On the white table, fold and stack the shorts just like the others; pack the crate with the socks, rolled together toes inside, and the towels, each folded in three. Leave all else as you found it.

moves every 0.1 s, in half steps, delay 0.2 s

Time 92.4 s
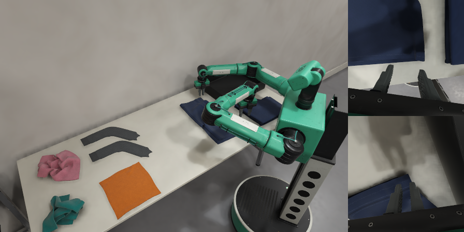C541 R541787642500600500597500524023e635733645 L606768554500600500597500525049e542706487

R522470473500532500500
R526470472500532500508
R528470466500532500500
R530472464500532500508
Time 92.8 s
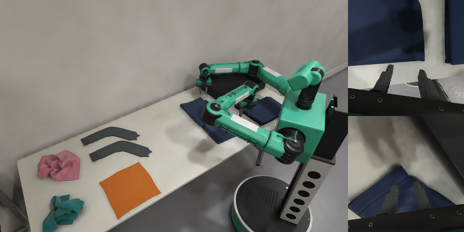C541 R544782639500600500600500504031e638732647 L606768554500600500597500525049e542706487

R533472460500530500500
R535470456500530500507
R539470454500532498500
R541472451500532498508
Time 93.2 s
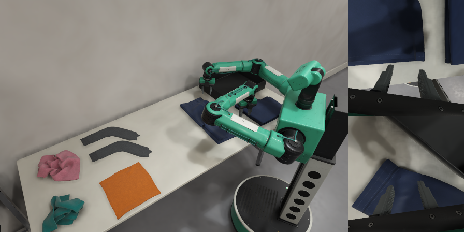C541 R551775630499600500598501478054e644729649 L606768554500600500597500525049e542706487

R541472449500532500500
R544470445500532500508
R548470443500532500500
R545472447500530500500
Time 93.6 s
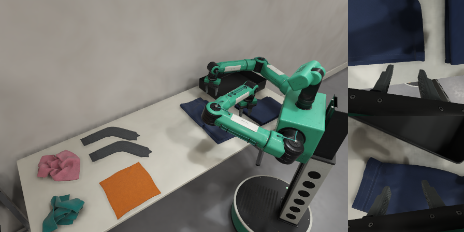C541 R559770620500600500590501456070e648727651 L606768554500600500597500525049e542706487

R530482464498518498500
R511492485498506498500
hold
R500498498500500500500
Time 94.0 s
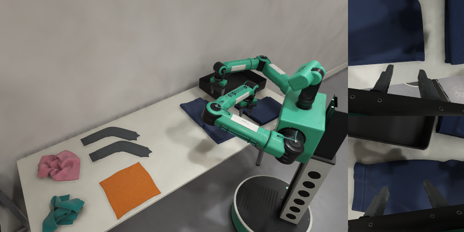C541 R567766612500600500581501442070e650726652 L606768554500600500597500525049e542706487

hold
hold
B497503493
B491507482
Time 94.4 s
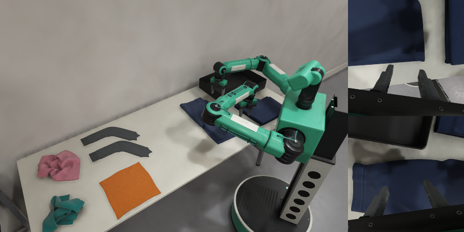C541 R567766612500600500581500441070e650726652 L606768554500600500597500525049e542706487

B484513469
B479518457
B474523445
R500498496 B470527436
